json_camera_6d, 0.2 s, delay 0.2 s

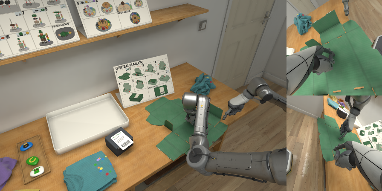R 563 123 1238, 14 76 63, -99 12 8, 0, tips 27 85 102, 32 119 131, 5 44 70, -11 41 64. L 281 193 1232, -19 92 35, -51 21 -83, 0, tips 27 -86 102, 31 -116 132, 5 -43 70, -11 -41 63. Base. Camera 1780, -2 -78 -62
{"right": {"position": [0.563, 0.123, 1.238], "rotation": [0.016, 0.634, -0.773, -0.990, 0.121, 0.078], "gripper": 0.000, "thumb": [0.027, 0.085, 0.102], "index": [0.032, 0.119, 0.131], "middle": [0.005, 0.044, 0.070], "ring": [-0.011, 0.041, 0.064]}, "left": {"position": [0.281, 0.193, 1.232], "rotation": [0.837, 0.331, -0.435, -0.514, 0.209, -0.832], "gripper": 0.000, "thumb": [0.027, -0.086, 0.102], "index": [0.031, -0.116, 0.132], "middle": [0.005, -0.043, 0.070], "ring": [-0.011, -0.041, 0.063]}, "base": [0.000, 0.000, 0.000]}

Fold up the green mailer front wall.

{"right": {"position": [0.533, 0.227, 1.177], "rotation": [-0.303, 0.598, -0.742, -0.952, -0.221, 0.211], "gripper": 0.000, "thumb": [0.027, 0.085, 0.102], "index": [0.032, 0.119, 0.131], "middle": [0.006, 0.044, 0.070], "ring": [-0.011, 0.040, 0.064]}, "left": {"position": [0.278, 0.204, 1.236], "rotation": [0.838, 0.331, -0.433, -0.504, 0.168, -0.847], "gripper": 0.000, "thumb": [0.028, -0.086, 0.101], "index": [0.031, -0.122, 0.129], "middle": [0.006, -0.043, 0.069], "ring": [-0.011, -0.040, 0.063]}, "base": [0.000, 0.000, 0.000]}
